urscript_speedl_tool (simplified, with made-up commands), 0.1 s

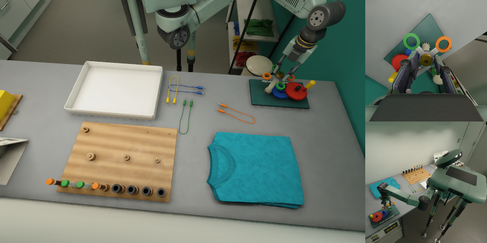R 433 561 514, -1 100 0, -72 -1 69, 38. Base. Camera 720, 0 90 44, 100 0 0

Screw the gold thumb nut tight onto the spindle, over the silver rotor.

speedl(in_tool([0.000, 0.000, 0.000, 0.00, 0.02, -2.20]), a=5)
rq_move(175)
set_base([0.000, 0.000, 0.00])
